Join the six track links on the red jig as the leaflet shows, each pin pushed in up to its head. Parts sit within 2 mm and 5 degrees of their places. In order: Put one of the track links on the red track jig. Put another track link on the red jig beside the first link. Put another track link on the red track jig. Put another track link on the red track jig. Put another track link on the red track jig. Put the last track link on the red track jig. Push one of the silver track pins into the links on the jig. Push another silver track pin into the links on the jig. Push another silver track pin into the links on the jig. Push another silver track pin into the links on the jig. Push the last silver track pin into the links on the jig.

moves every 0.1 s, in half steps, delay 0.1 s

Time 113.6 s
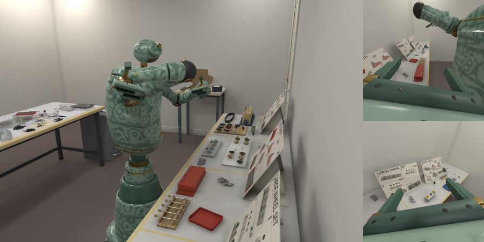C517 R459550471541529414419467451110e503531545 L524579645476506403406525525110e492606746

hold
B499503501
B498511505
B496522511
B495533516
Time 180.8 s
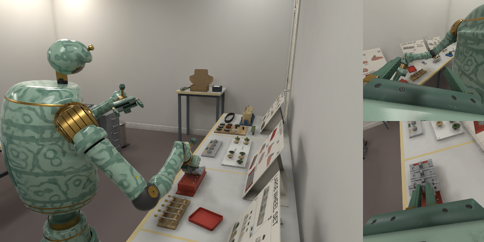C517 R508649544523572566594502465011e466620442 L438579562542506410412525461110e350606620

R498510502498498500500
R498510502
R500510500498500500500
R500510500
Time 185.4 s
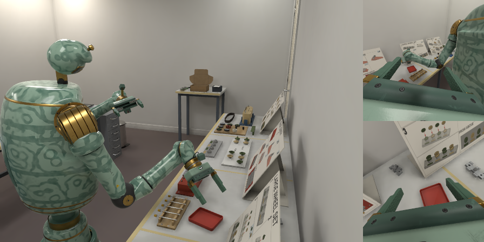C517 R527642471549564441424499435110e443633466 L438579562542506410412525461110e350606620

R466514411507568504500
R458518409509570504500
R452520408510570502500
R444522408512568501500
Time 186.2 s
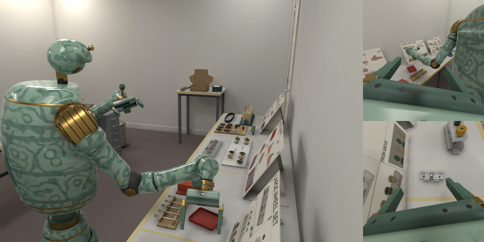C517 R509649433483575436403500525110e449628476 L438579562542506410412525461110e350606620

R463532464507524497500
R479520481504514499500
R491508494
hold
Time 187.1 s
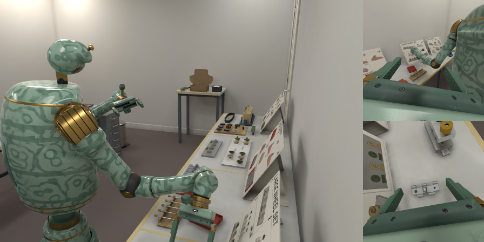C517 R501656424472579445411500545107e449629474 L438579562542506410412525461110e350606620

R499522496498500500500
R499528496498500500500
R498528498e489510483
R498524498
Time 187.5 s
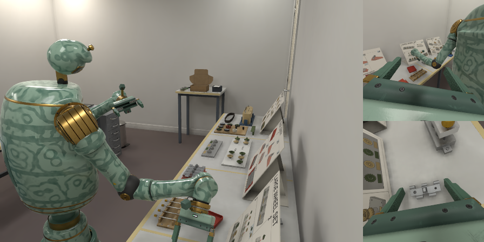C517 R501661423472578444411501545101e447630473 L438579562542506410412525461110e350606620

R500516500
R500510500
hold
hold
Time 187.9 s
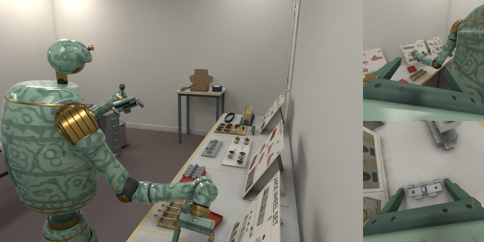C517 R501665423472578444411501545101e446631471 L438579562542506410412525461110e350606620

R498500500500500500460
R498500500500500500460
R500500500500500500460
R500500500500500500490
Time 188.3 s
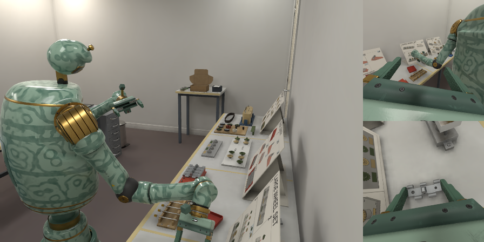C517 R501665423472578443411501545084e446631471 L438579562542506410412525461110e350606620

R500500500500500500490
R500500500500500500490
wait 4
R500492500
R500482500500498500500
R503468507498494500500
R506458518498486502500
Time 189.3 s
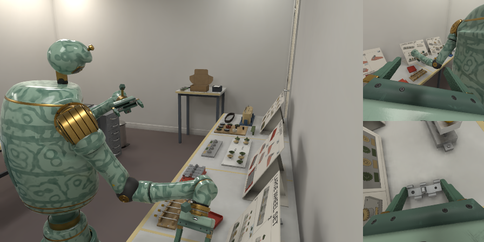C517 R501663423473578443410501544084e446631471 L438579562542506410412525461110e350606620

R511454535495472505500
R515456546492456509500
R514462552488444510500
R512472552488436508500
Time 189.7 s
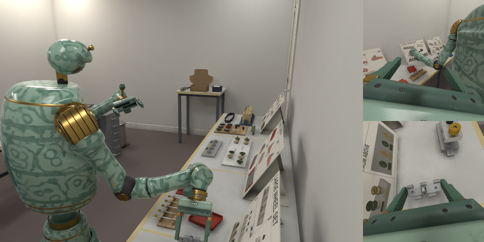C517 R503653431485574435402498521084e443631474 L438579562542506410412525461110e350606620

R510480551489432506500
R508482551489432506500
R507484553489432504500e447524442
R506484557489430502500e452520428
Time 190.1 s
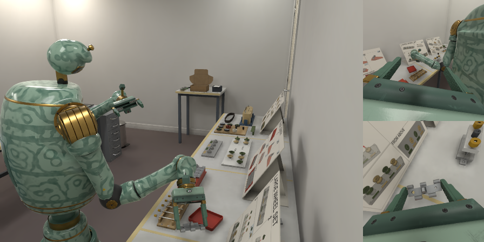C517 R505649442515568429404494474084e432637468 L438579562542506410412525461110e350606620

R506488559492430500500
R506488560494430499500
R505488564496430499500
R504488568496428499500
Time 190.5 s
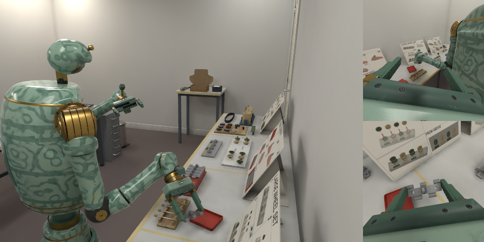C517 R505647455548565441428491431084e423640454 L438579562542506410412525461110e350606620

R503490572496428497500
R503490574498428498500
R504490577500430500500
R505490583502428500500
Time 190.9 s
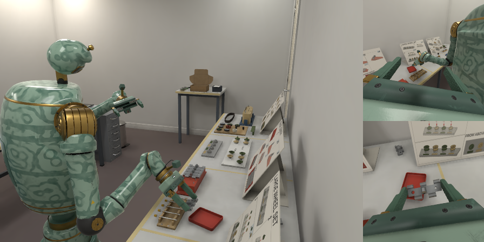C517 R505645470572563471471489405084e423638436 L438579562542506410412525461110e350606620

R505492585504430503500
R504492589503430505500
R504492595503428505500
R504490599503428505500
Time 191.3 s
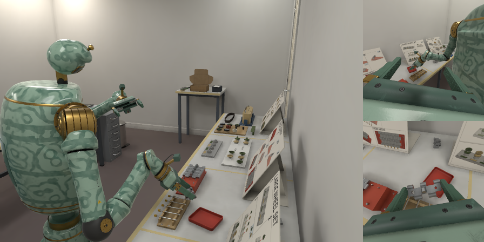C517 R505645488575566509521490403084e433633422 L438579562542506410412525461110e350606620

R505492603502430509500
R504492607502430511500
R505496613499430514500e588466527
R504498615497432516500e583472550
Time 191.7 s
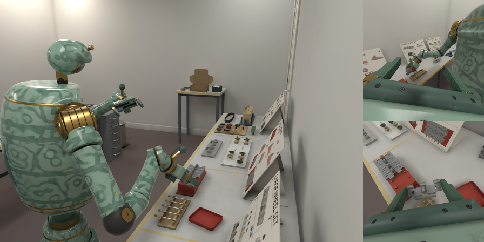C517 R505645510557571543566493425084e449624419 L438579562542506410412525461110e350606620

R505502613497438516500
R504508605495446513500
R506518579496460509500
R505524552498476508500
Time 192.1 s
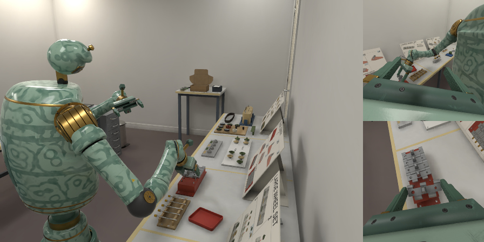C517 R505648532527578556591498459084e465620432 L438579562542506410412525461110e350606620

R503520525499490504500
R502514509
R502506500
hold
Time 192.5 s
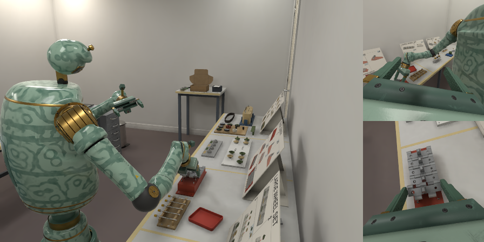C517 R505652537521579557594500466084e467619439 L438579562542506410412525461110e350606620

hold
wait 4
R500500500
R502504500500498500500
R504508503
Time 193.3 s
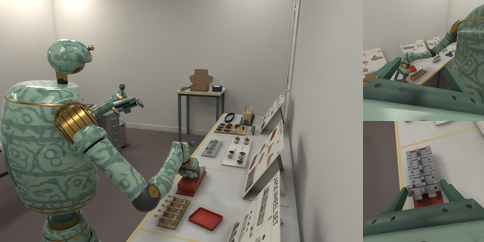C517 R505652537521579557594500466084e467619439 L438579562542506410412525461110e350606620

R502510502
R500510500
R498510498
R500510498
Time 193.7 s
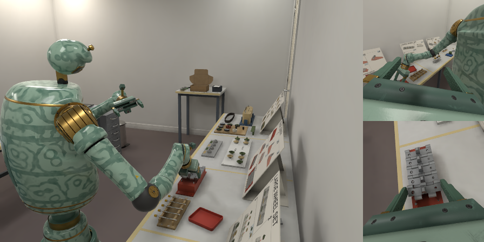C517 R506655537520579557594500467084e467620439 L438579562542506410412525461110e350606620

R500510500
R498510500
R498506500
hold
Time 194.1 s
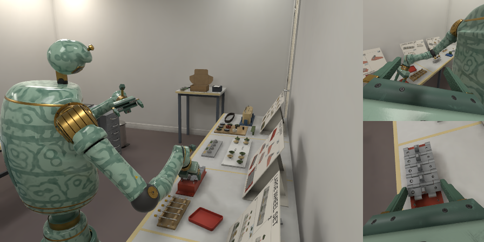C517 R506657537520579558594500467084e466620439 L438579562542506410412525461110e350606620

hold
R500498500
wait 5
R498500498500500500512
hold
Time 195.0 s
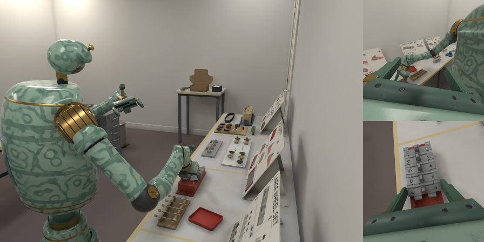C517 R506657537520579557594500467084e466620439 L438579562542506410412525461110e350606620

hold
R500498500
R500496500
R500488500
R500476498500502498500
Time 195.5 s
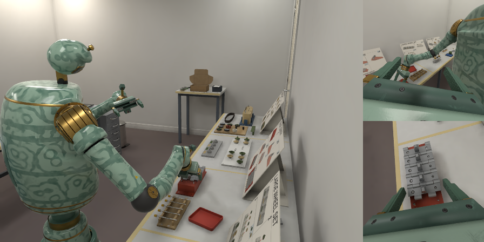C517 R506657537520579557594500467096e466620439 L438579562542506410412525461110e350606620

R506458493502504498500
R518448483502508500479
R538446465504518499500
R558454447505530497500
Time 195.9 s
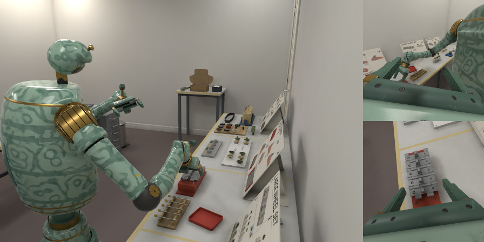C517 R508649536523579557593500464081e469618438 L438579562542506410412525461110e350606620

R578464431507538495500e497490465
R593476419509544496500e491494465
R596488412509548494500e490498469
R598496412508550493500e491498476
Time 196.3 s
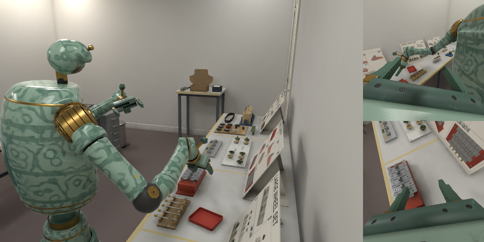C517 R523642523539575553581500441075e469615430 L438579562542506410412525461110e350606620

R598500412506550491500e493502486
R598502412506550491500e495502495
R596508412504550491500e497506505
R596512414504548491500e501506515
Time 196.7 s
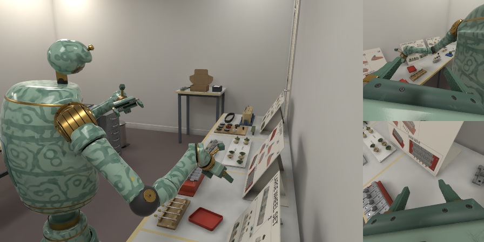C517 R544641505559570540555500417075e468615427 L438579562542506410412525461110e350606620

R598516414504548491500e505506524
R596520414502550490500
R594524414502550490500
R586532422500544490500
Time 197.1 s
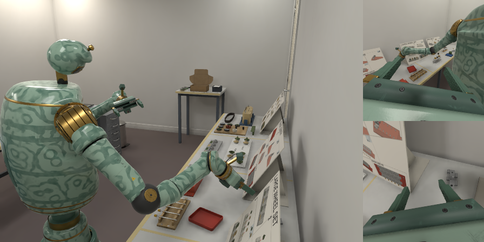C517 R565645488574565518524501403075e469615431 L438579562542506410412525461110e350606620

R573540434500538490500
R553540450500530492500
R533532468499520496500
R517520485498510498500
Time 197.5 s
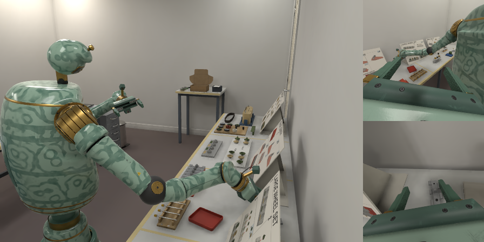C517 R581652474580560497496501400075e474613441 L438579562542506410412525461110e350606620

hold
R500502500
hold
hold
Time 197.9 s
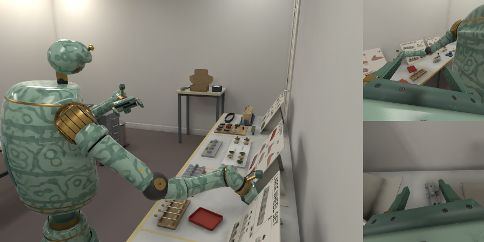C517 R584654472581559494492500400075e475612444 L438579562542506410412525461110e350606620

hold
R498506502500500500492
R498516502
R498526502
R498532502
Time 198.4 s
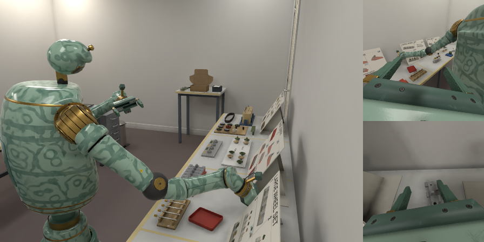C517 R583657472581559494492500400067e475613444 L438579562542506410412525461110e350606620

R498532502
R498528502
R498518500500502500500
R498512500
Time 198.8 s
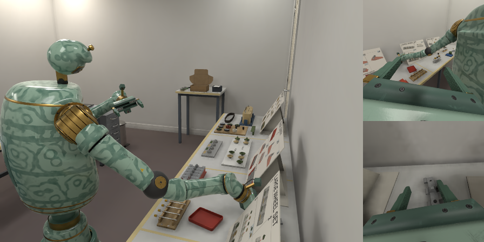C517 R583663472581559494492500400067e475613447 L438579562542506410412525461110e350606620

hold
hold
hold
R500498500500500500460
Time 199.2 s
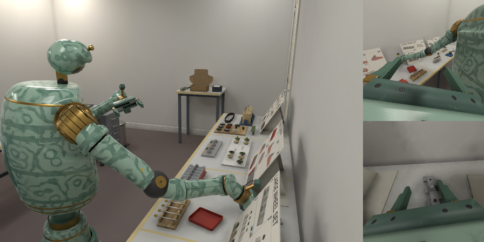C517 R583664472581559493491500400067e475613448 L438579562542506410412525461110e350606620

R500498500500500500460
R500500500500500500460
R498500500500500500473
hold
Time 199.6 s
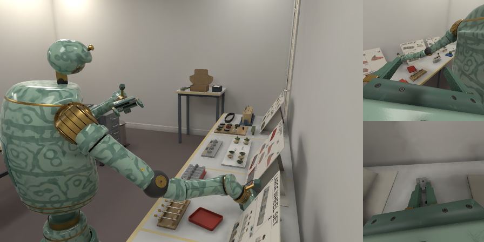C517 R583664472581559493491500400014e475613448 L438579562542506410412525461110e350606620

hold
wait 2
R500494500
R500484500
R498462502
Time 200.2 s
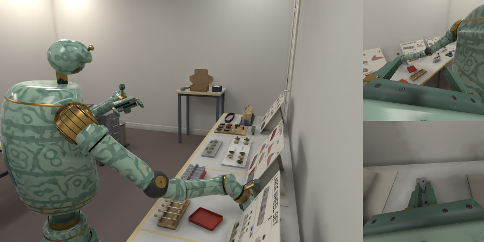C517 R583663473580559493491500400013e475613448 L438579562542506410412525461110e350606620

R489444504500498500500
R474430515502496502500
R461424531503494505500e482516478
R445426550503492505500
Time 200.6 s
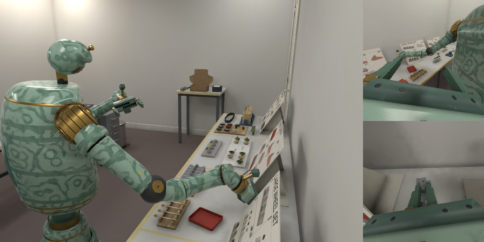C517 R579652475580560495493501400013e473614442 L438579562542506410412525461110e350606620

R432436569503488507500
R427448585503486507500
R430458591501482504500
R432466600502480502500
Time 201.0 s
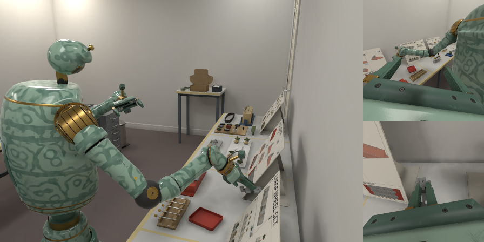C517 R565640489577564503501503400013e469618442 L438579562542506410412525461110e350606620

R435472605502478502500e487516542
R440476610502478500500
R445480615500476500500
R451482616498474498500
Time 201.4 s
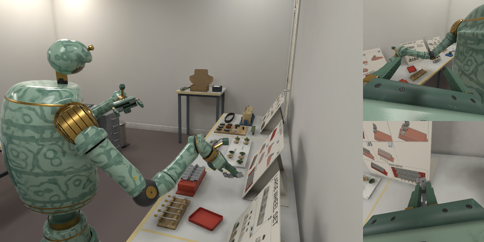C517 R552634510575564515517503401013e466622449 L438579562542506410412525461110e350606620

R454484619499474496500
R458488620501472494500
R465490619501472494500e501492553
R471494610501474494500
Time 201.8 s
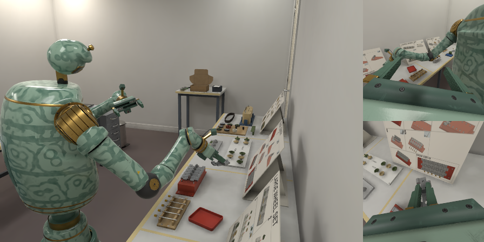C517 R543632535573562528535502406013e466621460 L438579562542506410412525461110e350606620

R475496601501476494500
R482498574501482494500
R490498547501488496500
R495500522500494498500
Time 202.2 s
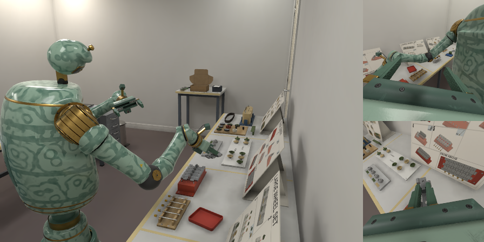C517 R538632553570559539548500413013e467618469 L438579562542506410412525461110e350606620

hold
hold
hold
B501504496
B505516483
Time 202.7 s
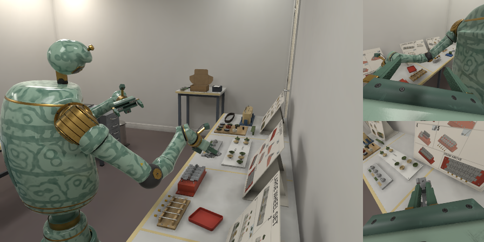C517 R538632555570559540550500413013e467617471 L438579562542506410412525461110e350606620

B510531467
B515542455
B516545451
B514541455
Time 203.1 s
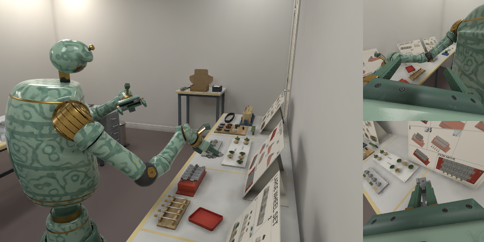C517 R540631552574559533541500409013e463617474 L442579569533506406408525470110e358606633

B509528469
B505515484
B503513487
B503523477
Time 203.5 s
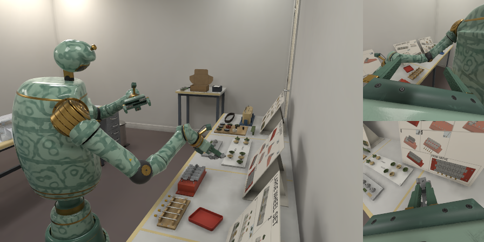C517 R542632549576559527534500406013e458617478 L445579574525506403406525477110e369606646

B505537464
B507544456
B507544455
B506538461
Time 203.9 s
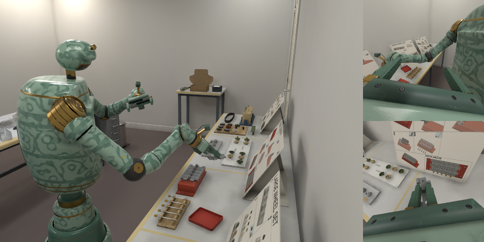C517 R541631546578559519524500403013e451617484 L447579581515506401404525487110e377606659

B503525474
B501513487
B500512488
B499521478
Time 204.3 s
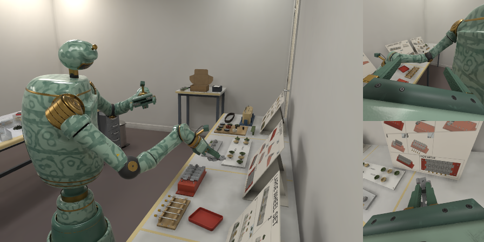C517 R540632544579559514517500401013e445617488 L449579584508506401403525493110e386606669

B499533466
B499540459
B499542456
B499537461
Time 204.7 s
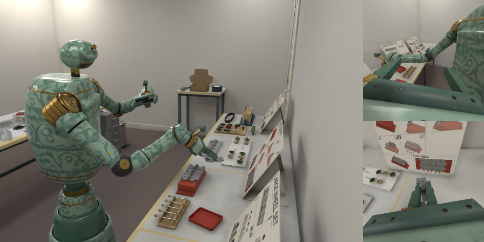C517 R537631540580559506507500400013e438617493 L450579590498506400403525503110e395606679

B499528470
B500516483
B499509491
B497514486
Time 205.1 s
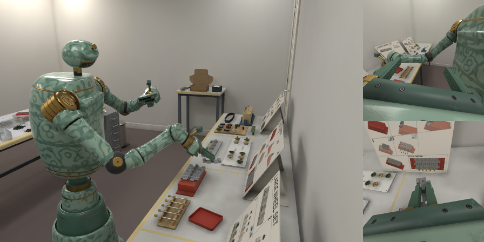C517 R534631537581559500500500400013e431617499 L451579593491506401404525510110e404606687

B494524475
B493533466
B492539461
R500498500 B492540460
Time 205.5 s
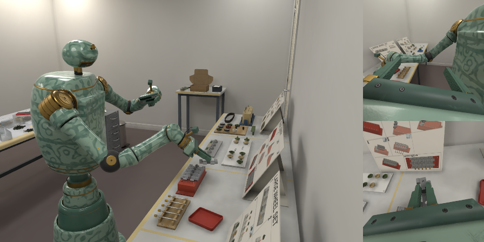C517 R529631534580559493492500400013e424617503 L450579596483506402405525518110e410606693

B493535464
B495526473
B497514486
B497508491
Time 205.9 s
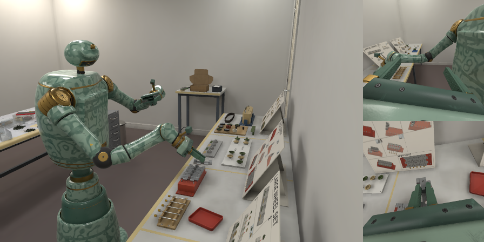C517 R523631532579559486483500401013e415617511 L450579601474506404407525526110e420606702

B495512486
B491522476
B488531467
B486535461
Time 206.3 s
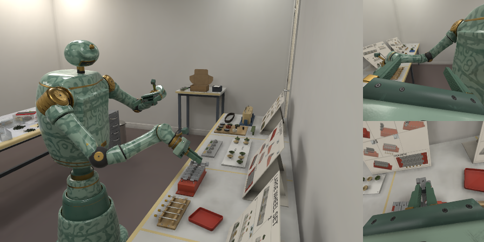C517 R518632530579559482478500402013e410617515 L449579603469507405408525531110e423606705

B486536459
B487533463
B489526472
B493516483
